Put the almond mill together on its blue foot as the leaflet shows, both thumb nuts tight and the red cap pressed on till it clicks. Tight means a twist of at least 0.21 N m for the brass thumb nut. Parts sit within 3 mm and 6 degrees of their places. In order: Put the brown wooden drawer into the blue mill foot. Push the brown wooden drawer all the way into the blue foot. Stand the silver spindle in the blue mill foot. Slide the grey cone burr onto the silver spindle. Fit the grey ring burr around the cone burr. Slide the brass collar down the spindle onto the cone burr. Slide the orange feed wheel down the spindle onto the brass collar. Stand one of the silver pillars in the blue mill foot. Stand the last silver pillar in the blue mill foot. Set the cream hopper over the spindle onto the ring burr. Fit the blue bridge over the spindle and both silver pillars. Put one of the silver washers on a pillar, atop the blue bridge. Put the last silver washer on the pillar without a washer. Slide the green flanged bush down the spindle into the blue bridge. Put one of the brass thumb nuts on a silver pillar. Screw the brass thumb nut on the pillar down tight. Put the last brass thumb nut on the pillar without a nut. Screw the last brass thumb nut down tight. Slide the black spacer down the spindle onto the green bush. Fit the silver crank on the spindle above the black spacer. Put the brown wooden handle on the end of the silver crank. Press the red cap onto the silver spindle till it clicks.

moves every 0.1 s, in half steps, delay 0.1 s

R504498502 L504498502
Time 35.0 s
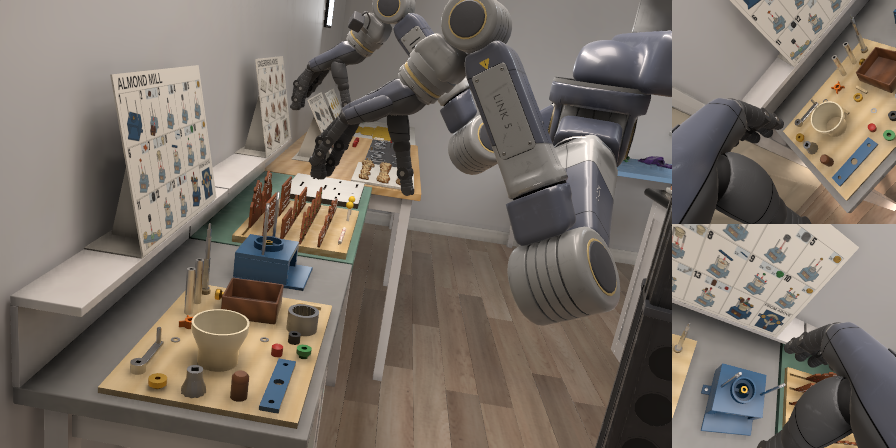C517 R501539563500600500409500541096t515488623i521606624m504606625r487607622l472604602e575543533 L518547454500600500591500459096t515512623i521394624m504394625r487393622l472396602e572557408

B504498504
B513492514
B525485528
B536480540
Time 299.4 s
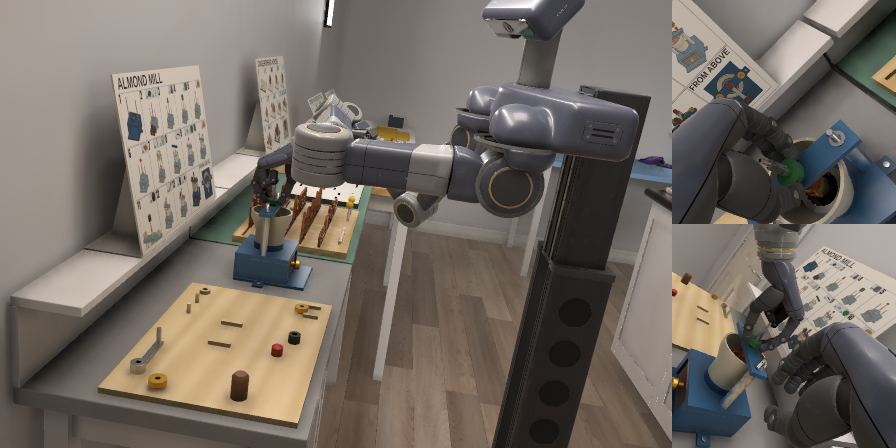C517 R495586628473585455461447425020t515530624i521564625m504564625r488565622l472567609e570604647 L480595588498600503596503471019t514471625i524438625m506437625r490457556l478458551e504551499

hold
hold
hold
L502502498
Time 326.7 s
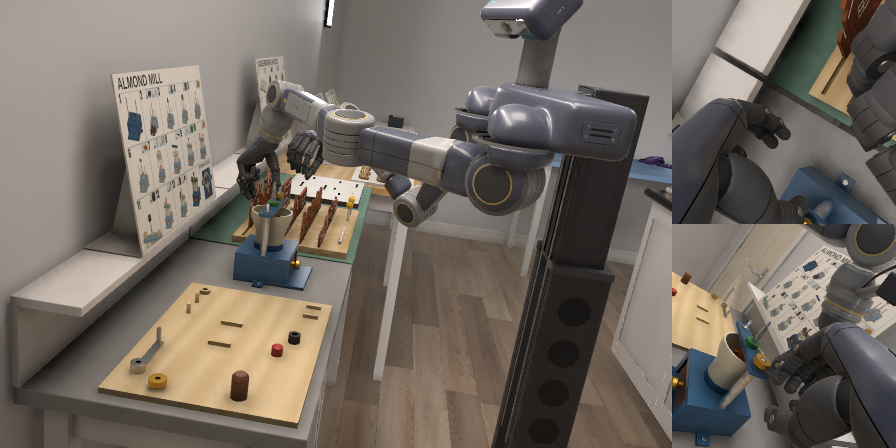C517 R495586628473585455460447425020t515530624i521564625m504564625r488565622l472567609e570604647 L474598611526595484581469450060t520485624i524411625m506411625r490460566l479461559e513547531

L503500460t499512500
L485500465t497507500
L476500474t495503500
L471500488t494499500
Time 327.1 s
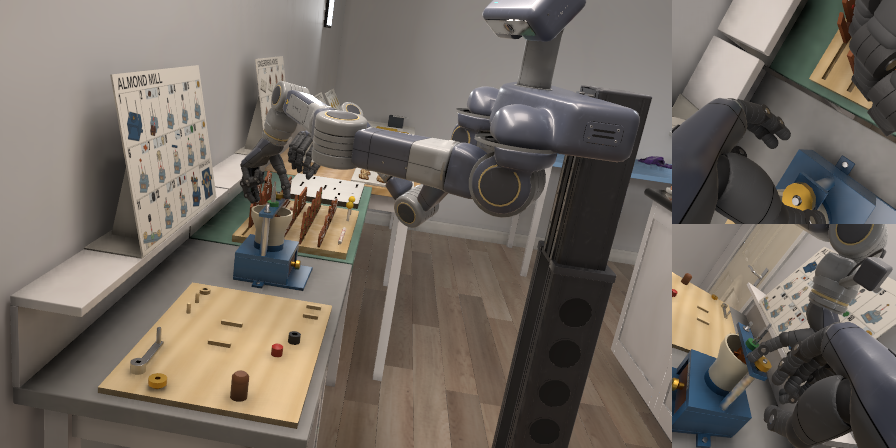C517 R495586627473585455461447425020t515530624i521564625m504564625r488565622l472567609e570604647 L474598604526595484581469450077t522502624i524411625m506411625r490460566l479461559e510547525

L468498500t494496500
L471498518t496494500
L476498532t498494500
L501498540t500496500
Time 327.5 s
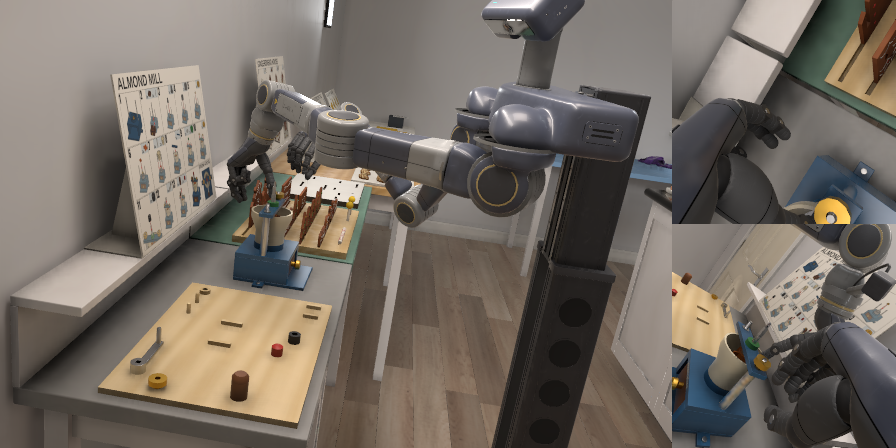C517 R495586628473585455461447425020t515530624i521564625m504564625r488565622l472567609e570604647 L467598605527595484581469450074t515500624i524411625m506411625r490460566l479461559e513547531

L527498542
L544498527
L550498502
L540500475
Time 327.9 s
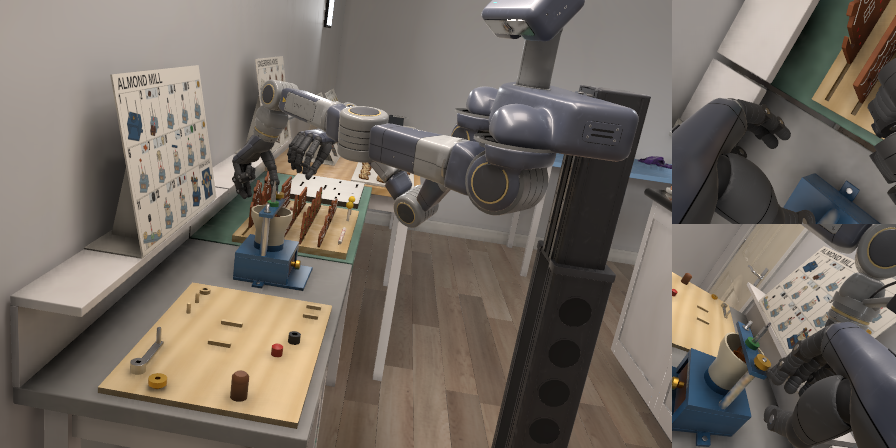C517 R496586628473585455461447425020t515530624i521564625m504564625r488565622l472567609e570604647 L472598614526595484581469450071t515496624i524411625m506411625r490460566l479461559e518547538

L527498462e462498441
L511498459
L497498460
L484500467
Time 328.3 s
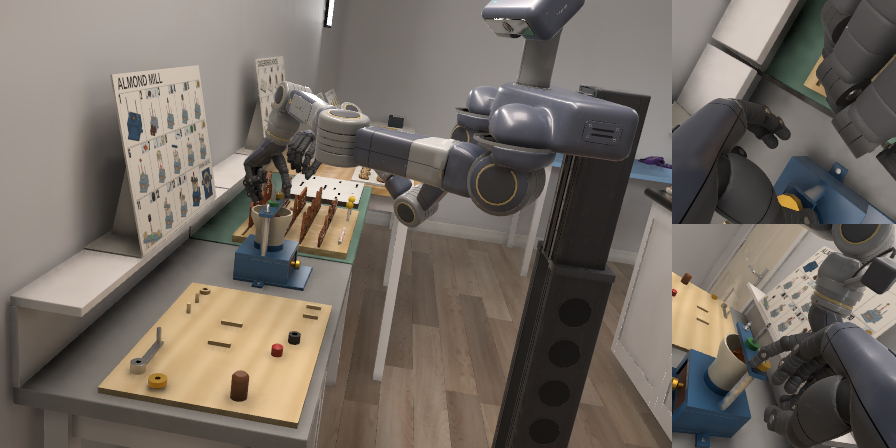C517 R495586628473585455461447425020t515530624i521564625m504564625r488565622l472567609e570604647 L477598607526595484581469450072t518497624i524411625m506411625r490460566l479461559e511547526

L474500474t496498501
L467498486t497496501
L464498501t498495501
L469498518t500498500
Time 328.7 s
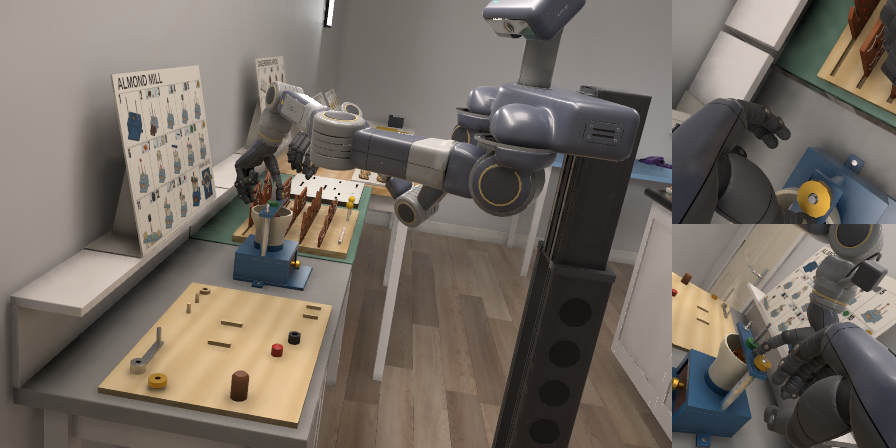C517 R495586627473585455461447425020t515530624i521564625m504564625r488565622l472567609e570604647 L470598603527595484581469450071t513496625i524411625m506411625r490460566l479461559e511547527

L476498530t501500500
L497498538
L523498540t501501500
L542496527
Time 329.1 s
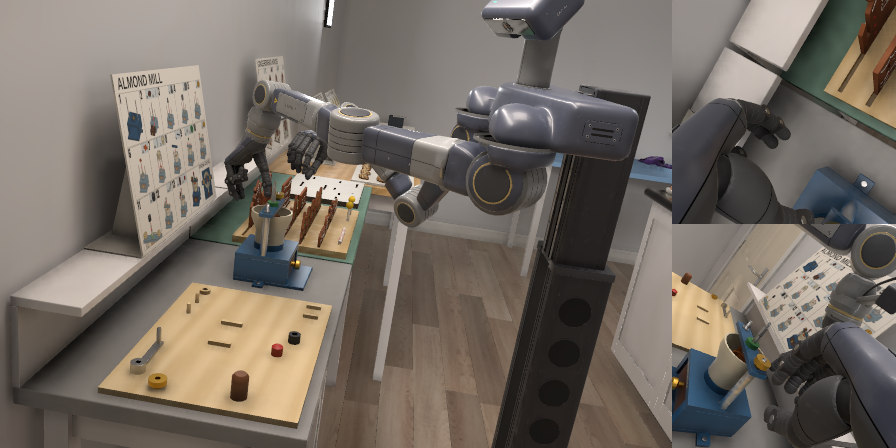C517 R495586628473585455461447425020t515530624i521564625m504564625r488565622l472567609e570604647 L467598611527595484581468450070t514495625i524411625m506411625r490460566l479461559e521546543

L549498507
L541500479
L529498464e461502437
L517498455e468498440
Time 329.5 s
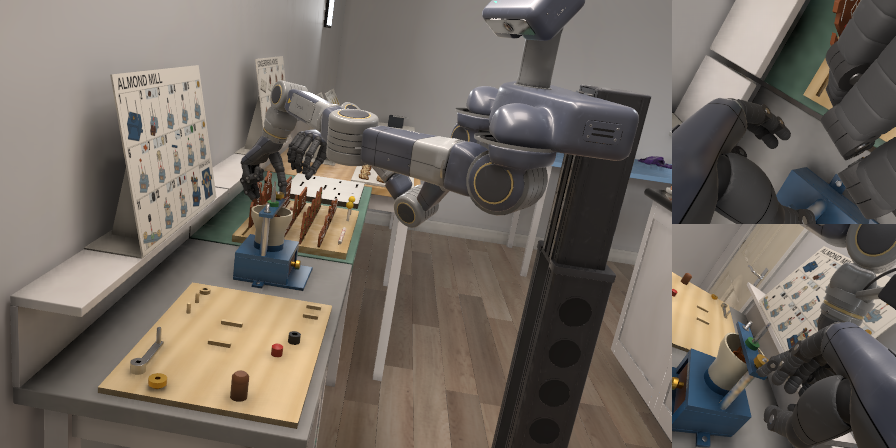C517 R495586627473585455461447425020t515530624i521564625m504564625r488565622l472567609e570604647 L476598611526595484581469450070t516495625i524411625m506411625r490460566l479461559e513547531

L507498451
L502498466
L501500486
hold
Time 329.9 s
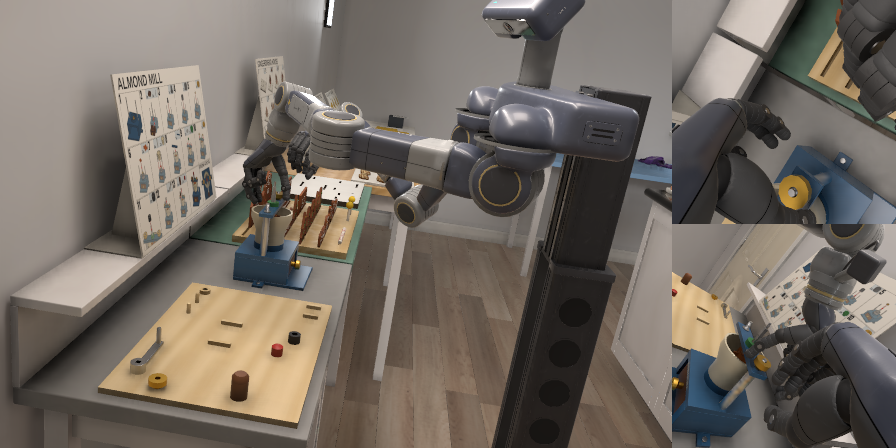C517 R495586627473585455461447425020t515530624i521564625m504564625r488565622l472567609e570604647 L477598604526595484581469450071t515496625i524411625m506411625r490460566l479461559e509547523

L502498498
hold
hold
L485498493
